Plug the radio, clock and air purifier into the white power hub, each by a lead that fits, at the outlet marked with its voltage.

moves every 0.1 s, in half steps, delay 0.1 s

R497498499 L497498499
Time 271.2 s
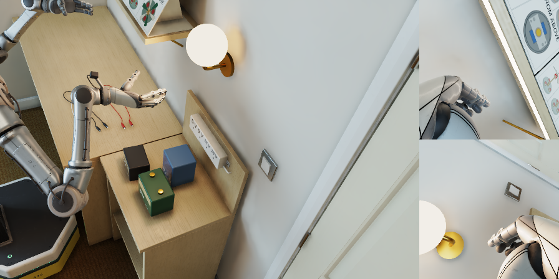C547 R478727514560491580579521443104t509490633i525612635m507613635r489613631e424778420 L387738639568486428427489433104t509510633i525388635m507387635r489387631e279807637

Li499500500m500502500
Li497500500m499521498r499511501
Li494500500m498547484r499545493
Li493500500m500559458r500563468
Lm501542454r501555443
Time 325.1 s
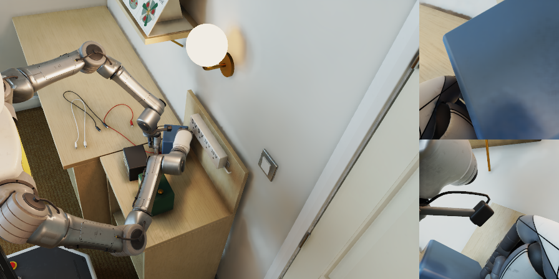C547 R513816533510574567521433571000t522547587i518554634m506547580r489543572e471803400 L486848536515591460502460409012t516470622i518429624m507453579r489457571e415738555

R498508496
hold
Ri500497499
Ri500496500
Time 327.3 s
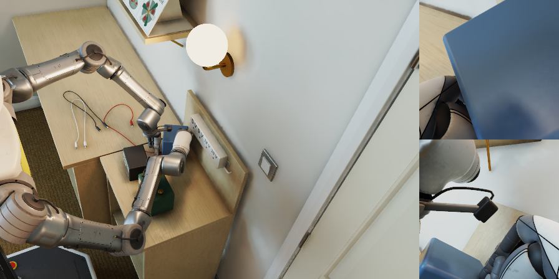C547 R513817533510573567521432570000t522547587i519552635m506547580r489543572e471803401 L487848536515591460502460408003t517465622i519439625m507453579r489457571e416738555

Lt503475490i504520486
Ri502489495 Lt502476490i504521486m500500496r500500497
Ri502488495 Lt503477490i504522486m500500497r500500497
Lt502477490m500500497r500500497
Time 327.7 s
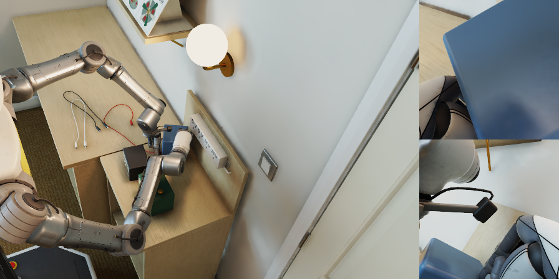C547 R513817533510573567521432570000t522547587i519552634m506547580r489543572e471803401 L487848535515591460502460409000t518461622i520440623m507453576r489457568e416738555

Ri502489495 Lt502477490m500500497r500500497
Ri502488495 Lt503477490m500500497r500499497
R498510496 Lt503477490m500500497r500499497
R498512496i501489495 L504498498t503477490m500500497r500499497
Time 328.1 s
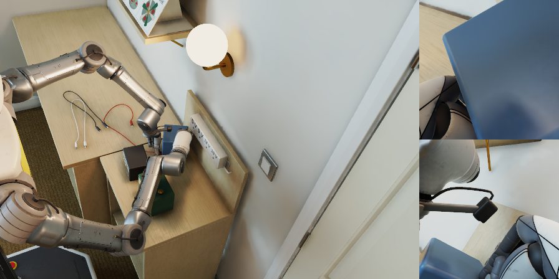C547 R513817533510573567521432570000t522547587i519552634m506547580r489543572e471803401 L487848535515591460502460409000t518461622i519440623m507453573r489457564e416738555

R497514497i499487494 L510498498t503477490m500500497
R497516499i500485493 L514498498t503477490m500499498r500499498
R501516497i502487495 L519498499t503477490m500499498
Ri502488495 L517498499t503477490m500498499r500498499
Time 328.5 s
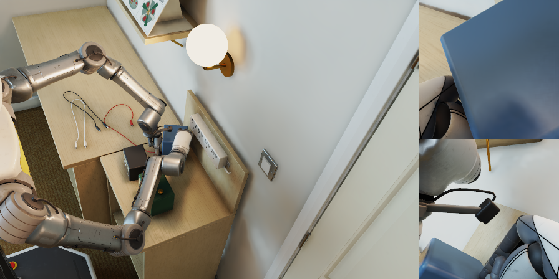C547 R512817533510573568521432570000t522547587i518552635m506547580r489543572e471803401 L487848535515591460501460408000t518461621i519440623m507453569r489455561e416739554

Ri502487494 L517498499t503477490
Ri503486494 Lt503477490
Lt503477490
Ri502488495 Lt503477490
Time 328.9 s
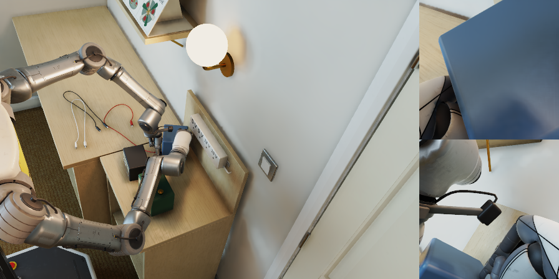C547 R512817533510573568521432570000t522547587i518553635m506547580r489543572e471803401 L488848535515591460502460408000t518462621i519441623m507451568r489453560e416739554

Ri499486494 Lt503477490
Lt503477490
Ri502487494 L510496498t503477490
Ri502486494 L504496498t503477490
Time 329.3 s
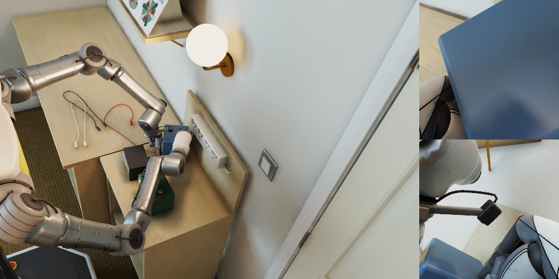C547 R513817533510573568521432570000t522547587i519553635m506547580r489543572e471803401 L488848535515591461502460408000t518462621i519441623m507451568r489453560e417739554

Ri502485493 L497498499t503477491
Ri502488495 L493498499t503477491
Ri501487494 L493498499t503477491
Ri500485494 L493498499t502477490
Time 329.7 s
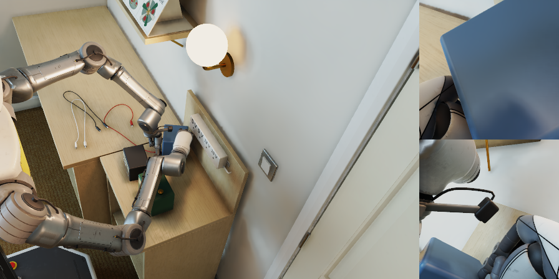C547 R513817533510573568521432570000t522547587i521552635m506547580r489543572e471803401 L487848535515591460501460408000t518461621i519440623m507451568r489453560e416739555

Lt502477490
Lt502477490
Ri503486494 Lt502478491
Lt501489496i502511494
Lt500501500i500501500
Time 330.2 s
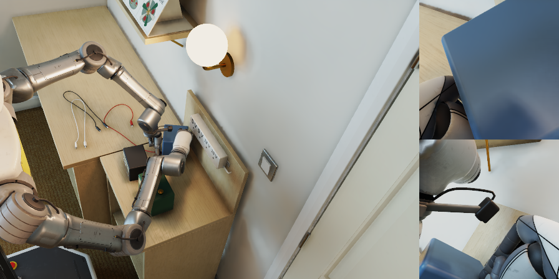C547 R513817533510573568521432570000t522547587i518552635m506547580r489543572e471803401 L487848535515591460501460409000t518461622i519440624m507451568r489453560e416738555

Li500499500
hold
Lt500500499i500500499
Lt500501499i500499499
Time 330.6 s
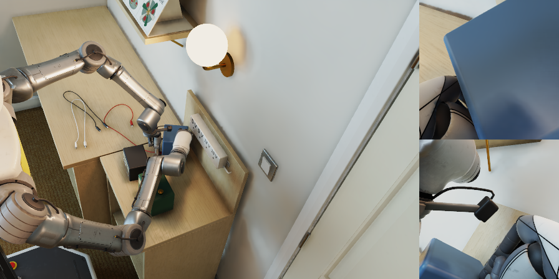C547 R513817533510573568521432570000t522547587i518552635m506547580r489543572e471803401 L487848535515591460502460408003t517463622i519438624m507451568r489453560e415738555

Lt499505500i499495500m500500501r500501501
Lt499508500i499489499m500501506r500502505
Lt499507501i499492500m500502508r500501506
Lt499503501m500502508r500501506
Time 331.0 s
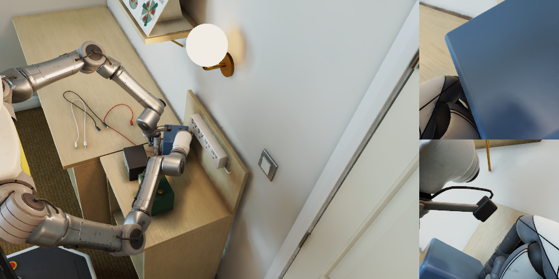C547 R513817533510573568521432570000t522547587i518552635m506547580r489543572e471803401 L486848536515591460502460408010t517468622i518433624m507451570r489455562e415738555

Lt500499500m500500506r500501506
Lt500498500i500501500m500500504
L501498497r500501503
L504500498
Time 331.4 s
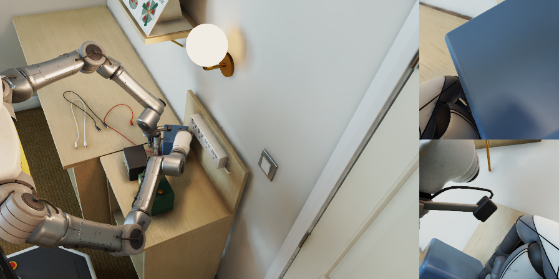C547 R513817533510573568521432570000t522547587i518552635m506547580r489543572e471803401 L486848536515591460502460409013t516470622i518429623m507453579r489456570e415738555

L504500498r500500501
hold
hold
hold
L500484500
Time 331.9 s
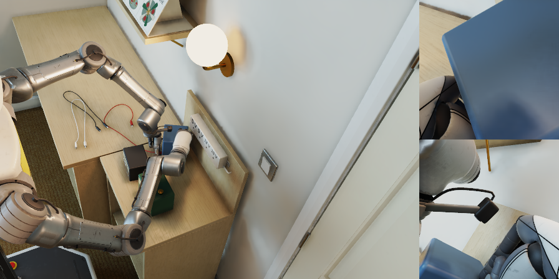C547 R513817533510573568521432570000t522547587i518552635m506547580r489543572e471803401 L487848535515591460502460409012t516470622i518429623m507453579r489456571e416739555

L500464500
L501448497
L499442498
L499440498
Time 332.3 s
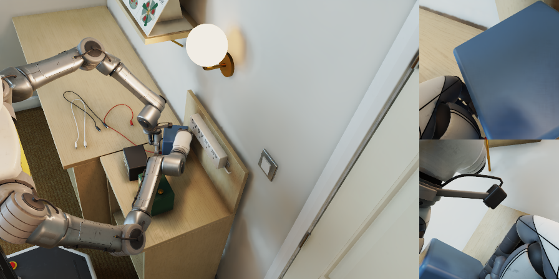C547 R513817533510573568521432570000t522547587i518552635m506547580r489543572e471803401 L487842535515591460501460408012t516470622i518429623m507453579r489456571e415734556

L497440499500502500500
L488444498502508495500
L477452497506518489500
L469466498509524485500
